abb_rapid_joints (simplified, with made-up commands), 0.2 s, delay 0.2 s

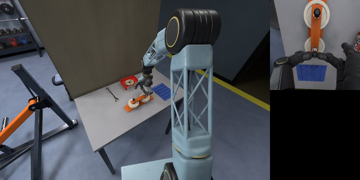R joints 5 31 6 105 -5 44 -21, 701 1 100, -1 0 -100, 90 43 -1, 12, tips 0 -20 157, 30 94 176, 0 16 159, -30 95 177. Torso joints 482. Camera 22 191 789, 72 -11 -69, -15 -99 0
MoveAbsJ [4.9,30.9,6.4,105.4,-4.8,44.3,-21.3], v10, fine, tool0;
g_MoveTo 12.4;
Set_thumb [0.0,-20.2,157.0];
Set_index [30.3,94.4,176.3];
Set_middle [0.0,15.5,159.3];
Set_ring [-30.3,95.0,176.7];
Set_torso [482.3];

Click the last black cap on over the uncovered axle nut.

MoveAbsJ [4.8,32.2,6.3,105.8,-5.0,42.5,-21.1], v40, fine, tool0;
g_MoveTo 0.0;
Set_thumb [0.0,-13.9,154.1];
Set_index [30.3,94.0,176.5];
Set_middle [0.0,5.5,154.7];
Set_ring [-30.3,95.1,176.0];
